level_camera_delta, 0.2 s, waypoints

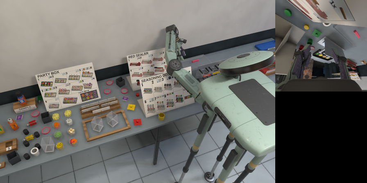R 375 1104 1462, 45 86 -25, 48 0 88, 64. Base. Camera 2107, 0 72 69, 100 0 0

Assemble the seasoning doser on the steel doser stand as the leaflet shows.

R501499499500500500500 B510513495
